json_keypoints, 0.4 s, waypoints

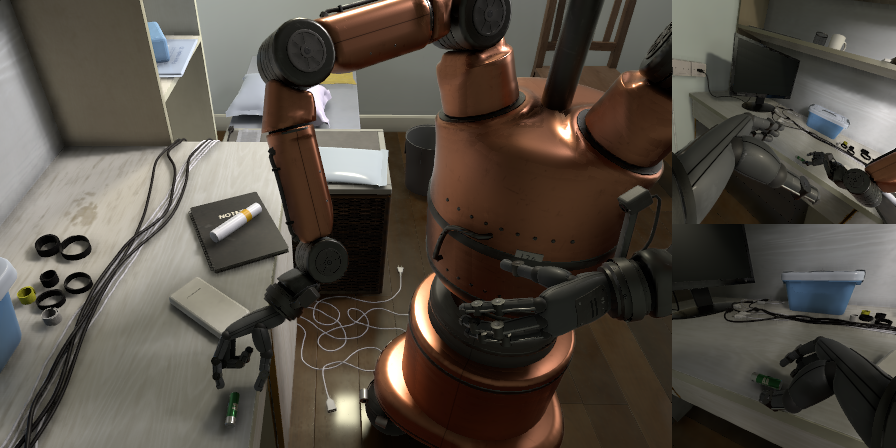R 615 -231 37, 68 36 -64, 50 -87 4, 27, tips 13 12 105, 13 67 105, 5 37 62, -8 34 56. L 483 49 270, -10 -92 -37, -99 13 -3, 81, tips 13 10 103, 18 -89 104, 3 -89 105, -11 -90 102. Camera 909 109 680, -66 -40 -63, -53 85 1
{"right": {"points": [533.0, -274.6, 113.7, 603.2, -211.0, 36.3, 626.5, -251.6, 38.2], "thumb": [12.9, 12.3, 104.5], "index": [12.8, 66.7, 105.1], "middle": [5.4, 36.9, 62.1], "ring": [-8.4, 34.0, 55.6]}, "left": {"points": [496.1, 159.5, 314.3, 433.6, 55.0, 268.3, 533.3, 42.3, 271.7], "thumb": [12.6, 10.3, 103.3], "index": [17.8, -89.0, 104.3], "middle": [3.3, -89.5, 105.3], "ring": [-10.6, -90.1, 102.1]}}

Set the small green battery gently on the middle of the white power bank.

{"right": {"points": [539.3, -275.3, 110.0, 611.3, -214.9, 32.8, 630.9, -249.1, 34.4], "thumb": [13.0, 18.2, 104.6], "index": [12.8, 61.7, 105.1], "middle": [5.4, 36.9, 62.2], "ring": [-8.3, 34.0, 55.8]}, "left": {"points": [495.7, 159.7, 314.7, 433.3, 55.2, 268.6, 533.1, 42.5, 272.1]}}
